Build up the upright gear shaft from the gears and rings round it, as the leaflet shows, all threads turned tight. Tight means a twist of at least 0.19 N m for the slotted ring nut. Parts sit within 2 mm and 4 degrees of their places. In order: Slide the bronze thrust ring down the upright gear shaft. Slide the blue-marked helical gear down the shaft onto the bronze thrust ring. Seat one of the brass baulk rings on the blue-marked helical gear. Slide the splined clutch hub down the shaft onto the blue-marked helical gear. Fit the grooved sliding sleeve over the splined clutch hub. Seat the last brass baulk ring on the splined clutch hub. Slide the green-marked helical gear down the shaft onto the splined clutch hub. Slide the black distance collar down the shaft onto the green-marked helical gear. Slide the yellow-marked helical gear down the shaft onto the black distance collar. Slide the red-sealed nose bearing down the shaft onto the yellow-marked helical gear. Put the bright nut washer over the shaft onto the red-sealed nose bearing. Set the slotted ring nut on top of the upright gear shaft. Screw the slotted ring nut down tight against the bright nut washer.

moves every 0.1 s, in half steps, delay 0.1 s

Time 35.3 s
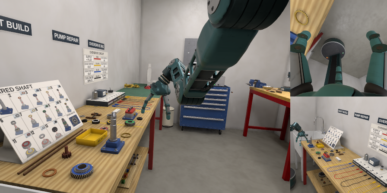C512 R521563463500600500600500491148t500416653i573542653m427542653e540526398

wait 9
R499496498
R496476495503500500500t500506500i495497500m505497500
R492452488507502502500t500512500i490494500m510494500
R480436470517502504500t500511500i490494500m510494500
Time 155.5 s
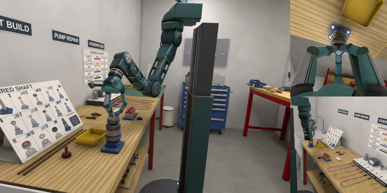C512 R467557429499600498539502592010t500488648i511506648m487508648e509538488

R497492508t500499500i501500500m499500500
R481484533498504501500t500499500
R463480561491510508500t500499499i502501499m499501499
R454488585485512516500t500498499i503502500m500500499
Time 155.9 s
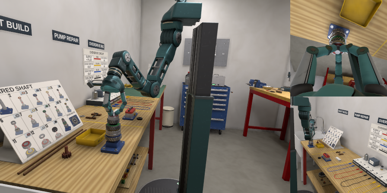C512 R466556431499600499540501592014t500485649i511506648m484509650e508538488

R454500590480512523500t500492501i509505502m494504501
R451510587480512525500t500484503i515509503m487508503
R450514583483514526500t500479504i519511504m482511504
R447518585487516522500t500481503i517510503m484509503
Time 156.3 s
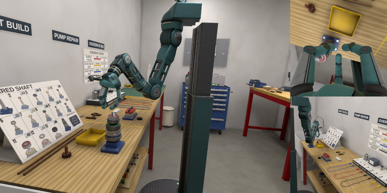C512 R455555449485598486546519587028t500478649i519511649m480512650e512544502

R446520591493516517500
R443518596498516510500t500494500
R442518595502518506500t500497500i503502500
R441522593504518505500
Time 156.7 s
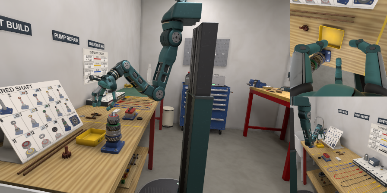C512 R442559469471594483554531578065t500459652i535520652m464521653e518548514

R441522591505518503500
R441522593504516502500
R442520595504516502500
R442522595505516503500
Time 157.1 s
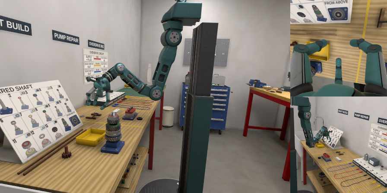C512 R430563489468594489562530572067t500458652i536521652m464521653e515547518

R443524594505516503500
R441524593507516502500
R442524592507516499500
R441524591506514498500
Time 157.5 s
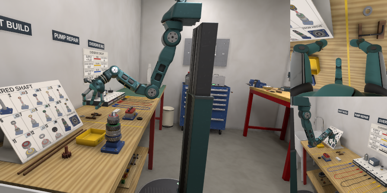C512 R417568509466594496570528566067t500458652i536521652m464521653e509545523

R442526592506514495500
R442528592505512493500
R447528585502510493500
R460526567500508497500
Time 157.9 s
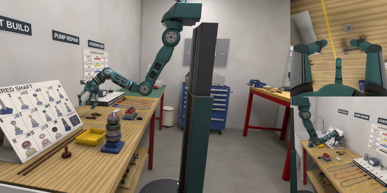C512 R405574528470595502577523560067t500458652i536521652m464521653e498540528

R473520545500506500500
R487512522
hold
R502500499500500500500
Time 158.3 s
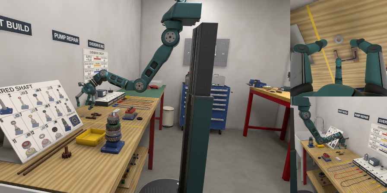C512 R400577536471596503579522557067t500458652i536521652m464521653e495538531

hold
R499502498499500498500t500502500i498499500m503499500
R489514499498500491500t500504500i496498500m504497500
R482526500497500481500t500505500
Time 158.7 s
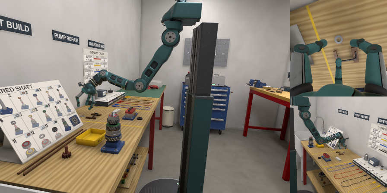C512 R400578536472596502579522557066t500459652i536521652m465520653e493537531

R474540501498500473500t500504500i496498500m504497500
R474548501497500469500t500504500i496498500m504497500
R477546501498500470500t500504500i496498500m504497500
R487542500498500476500t500504500i496498500m504497500
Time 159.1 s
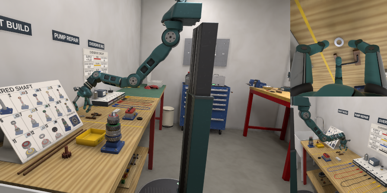C512 R396585536488599501582509557056t500463652i532518652m470518653e482529533

R496538501498500486500t500504500i496498500m504497500
R503534500t500504500i496498500m504497500
R503520500t500504500i496498500m504497500
Rt500504500i496498500m504497500
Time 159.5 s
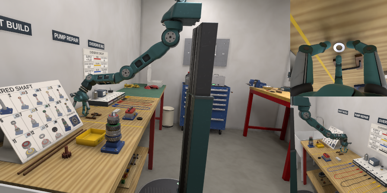C512 R395594536500600499582500557044t500469652i527515652m475514652e472518534

Rt500504500i496498500m504497500
Rt500504500i496498500m504497500
Rt500504500i496498500m504497500
Rt500504500i496498500m504497500
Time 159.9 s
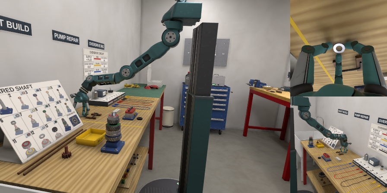C512 R395594536500600500582500557034t500474652i522513652m480512652e472518534

Rt500504500i496498500m504497500
Rt500504500i496498500m504497500
Rt500504500i501500500m501500500
R500504500t500504500
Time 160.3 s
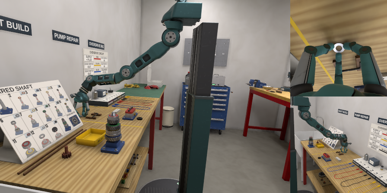C512 R395594536500600500582500557025t500479652i519511653m483510653e472518534

Rt500502499i495497498m505497498
Rt500504498i492495497m508495496
hold
Rt500504499i493496498m507496497
R500502497t500503499i492496497m508495497
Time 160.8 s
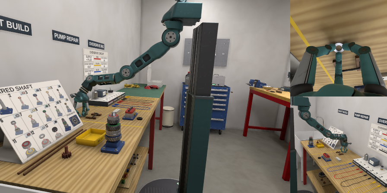C512 R395593536500600500582501557019t500483651i517510651m485509652e472518534

R505492490500498500500i491495496m509495496
R510478481500498503500t500504498i490494495m510494495
R519464470501498510500t500506497i489494495m511494494
R530456458502496517500t500507496i489493494m512493493
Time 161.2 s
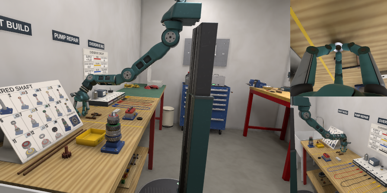C512 R397590533497600500582503558019t500482652i516509652m486508652e478525532

R541454449501494523500t500508496i488493494
R546452440501492528500
R550454433499492533500
R552454429498492534500
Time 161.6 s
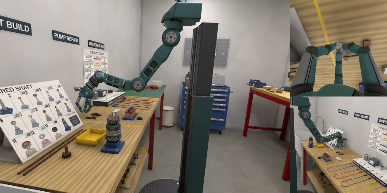C512 R404581523480598500578516561019t500482651i516509652m486508652e491536527

R552452423497490527500
R556452418496488514500
R557452413497486505500
R557456413496486501500
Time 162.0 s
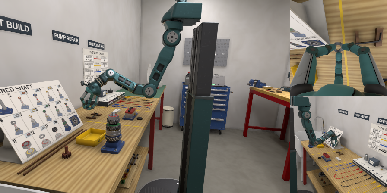C512 R415571507465594496569529566019t500482651i516509652m486508652e508545522

R559458412496486498500
R559460412496486495500
R559460412496486495500
R559462412496484495500
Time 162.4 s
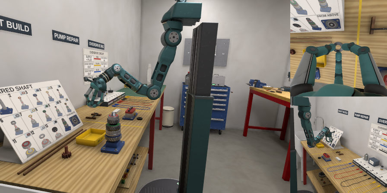C512 R428562488467594490563530572019t500482651i516509652m486508652e514547518

R560466411495484497500
R559468409495484497500
R559470409496484495500
R561470408496482495500
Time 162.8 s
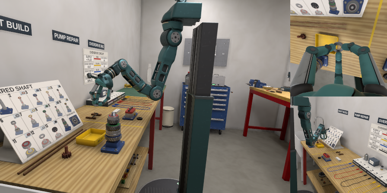C512 R440555470470594484555531578019t500482651i516509652m486508652e515547513

R560474411502482490500
R556476412507484483500
R552478413513486475500
R550484417517486474500
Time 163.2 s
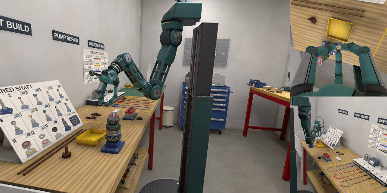C512 R454549449483597485547521585019t500482651i516509652m486508652e510543501

R551488419520486475500
R551490419520488477500
R546494428515490484500
R537502445509492492500
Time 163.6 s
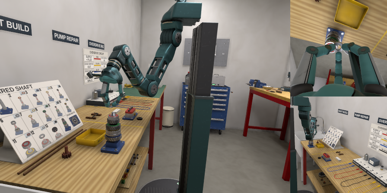C512 R465548433498600499542502591019t500482651i516509652m486508652e505535486

R522506468
R508504488499498498500
hold
hold
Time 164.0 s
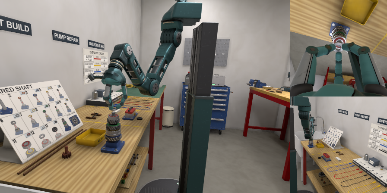C512 R468549429500600500540500592019t500482651i516509652m486508652e506534484

R500502503
R501514504
R502526506
R502532506
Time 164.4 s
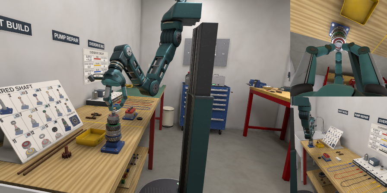C512 R468550429500600500540500592019t500482651i516509652m486508652e507535484

R500528503
R498516501
R500506500
hold
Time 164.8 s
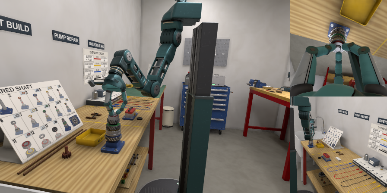C512 R468555430500600500540500592019t500482651i516509652m486508652e509537487

hold
R500498500
Rt500505498i492495496m508496496
R500498500t500499500i499500499m499500499
Rt500494501i505503500m493504500
R500498500t500493501i506503501m492505501
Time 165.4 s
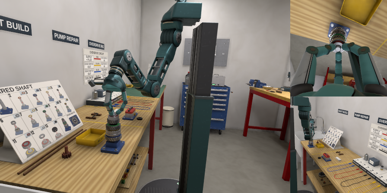C512 R468555430500600500540500592019t500481651i516509651m486508651e509537487

hold
R500498503
R495488512t500493500i506504500m493504500
R489478528498502501500t500488500i511506500m489506500
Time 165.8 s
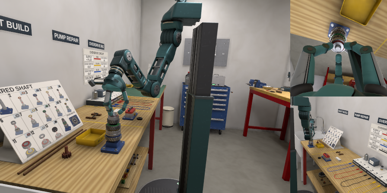C512 R468554430500600499540500592034t500475652i522512653m478513653e508537487

R482482555492504509500t500484500i514508500m486508500
R477496583485506516500t500486500i514508500m487508500
R478508601480506520500t500491500
R483512602480506523500i505503500
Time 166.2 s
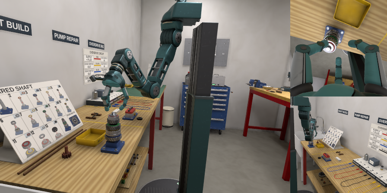C512 R465552440494600494542508591064t500459652i534520653m465520653e510541494

R487518601484506524500
R488522603488508523500
R492524604495508515500
R495526607502508509500
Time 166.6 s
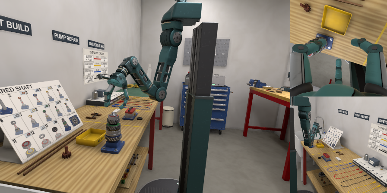C512 R461555464476595481543528586074t500455652i539523653m461523652e526549516

R498526608508510503500
R501528605513512502500
R508530604514512501500
R512530603513510500500
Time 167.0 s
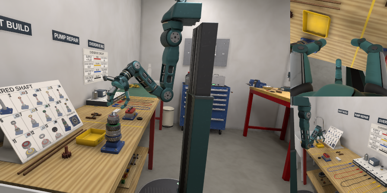C512 R460561486472595488548525584074t500455652i539523653m461523652e537550522

R517530599510510499500
R519532595504510499500
R517530572502508499500
R512526548500506500500
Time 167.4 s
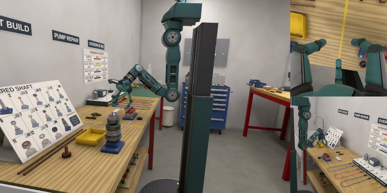C512 R464567506472596494554521581074t500455652i539523653m461523652e547550521

R505516522
R504506507
hold
hold
